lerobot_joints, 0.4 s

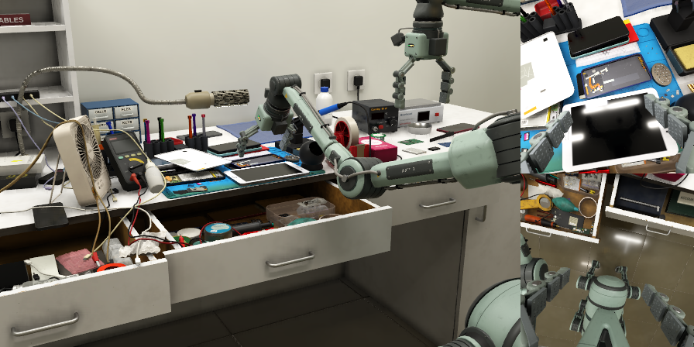R joints 121 9 -91 83 -60 98 -104, 476 72 224, 0 0 -100, 0 -100 0, 116. L joints 65 12 -6 56 13 -86 -2, 839 306 62, 57 0 -82, 1 -100 1, 116. Torso joints 235. Camera -548 968 475, 86 -41 -30, -43 -90 -2
{"right_j1.pos": 121.2, "right_j2.pos": 8.9, "right_j3.pos": -90.8, "right_j4.pos": 82.9, "right_j5.pos": -59.8, "right_j6.pos": 97.5, "right_j7.pos": -104.1, "right_grip.pos": 100, "left_j1.pos": 64.8, "left_j2.pos": 12.2, "left_j3.pos": -5.5, "left_j4.pos": 56.1, "left_j5.pos": 13.2, "left_j6.pos": -85.5, "left_j7.pos": -1.6, "left_grip.pos": 100, "t1.pos": 235.1}

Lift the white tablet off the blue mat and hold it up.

{"right_j1.pos": 121.2, "right_j2.pos": 8.9, "right_j3.pos": -90.7, "right_j4.pos": 82.8, "right_j5.pos": -59.8, "right_j6.pos": 97.5, "right_j7.pos": -104.2, "right_grip.pos": 100, "left_j1.pos": 65.4, "left_j2.pos": 11.3, "left_j3.pos": -5.4, "left_j4.pos": 55.3, "left_j5.pos": 12.3, "left_j6.pos": -85.6, "left_j7.pos": -2.0, "left_grip.pos": 100, "t1.pos": 234.9}
